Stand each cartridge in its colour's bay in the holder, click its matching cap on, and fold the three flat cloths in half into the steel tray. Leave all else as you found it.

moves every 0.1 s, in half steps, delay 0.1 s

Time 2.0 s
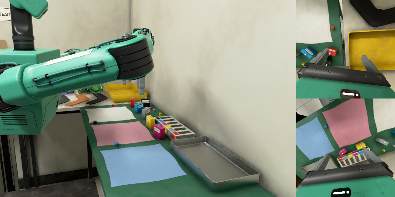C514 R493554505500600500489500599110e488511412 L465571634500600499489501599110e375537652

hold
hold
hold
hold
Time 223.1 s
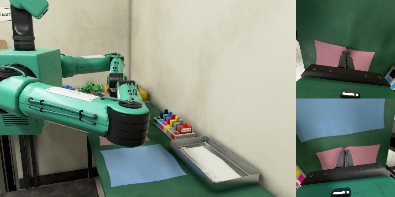C514 R479604486500600501405500468002e487550393 L465605532500600500595500532003e450538623

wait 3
R498500498
R498496498500500500514
R492494497500500498500
R489496494501500496500
R490498497e500490500
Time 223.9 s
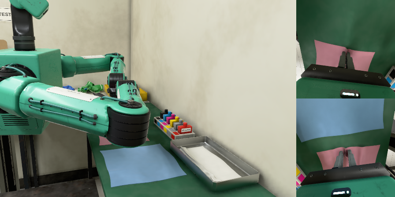C514 R478603486501600501405501468016e487550392 L465605532500600500595500532003e450538623

R494500499e500496498
R498504500e500502502
R498508500
R500506500
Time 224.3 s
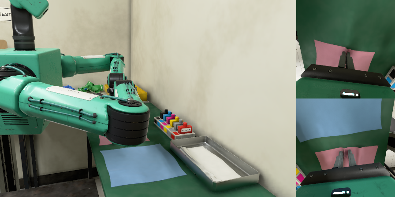C514 R477604486501600501405502468016e487549392 L465605532500600500595500532003e450538623

hold
hold
R502506500500500500494
R504506501500500500492
R506506501
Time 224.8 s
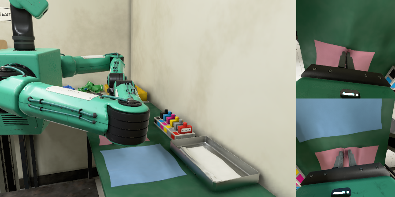C514 R477604486501600501405501468008e487549393 L465605532500600500595500532003e450538623

R506506501500500498495
R508506501
R508506501
hold
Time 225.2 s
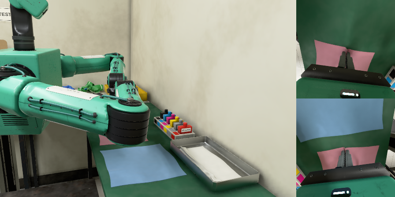C514 R478604486501600500405501468002e487549393 L465605532500600500595500532003e450538623

hold
hold
R504498501 L498498500
R504492501 L498490500
R500478502500500500500 L498478500
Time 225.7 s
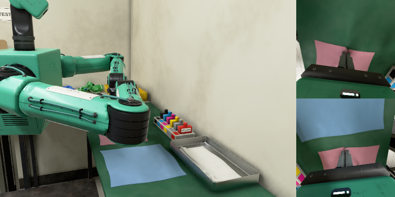C514 R479603486501600501405501468002e487548393 L465604532500600500595500532003e450537623

R496462501 L496464499500498498500
R498454502 L496456499
R498450500 L498452498
R498444500 L498446498502500498500e500466498
